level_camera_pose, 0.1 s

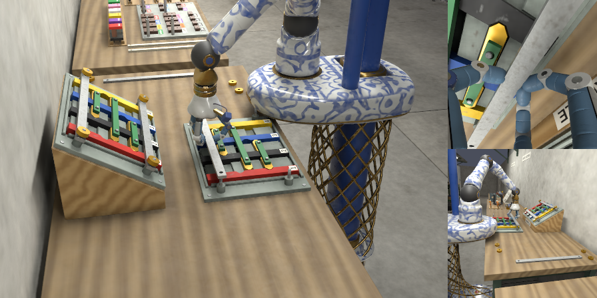R -54 731 1286, -3 100 1, -98 -3 -18, 12, tips 0 -29 132, 7 5 131, -4 4 131. Base. Camera 784, 0 51 86, 100 0 0
R486683571497600501402497482012t500500500i500500500m500500500 B500500500

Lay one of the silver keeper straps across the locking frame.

R486683571497600501402497482011t500513494i483490483m517489482
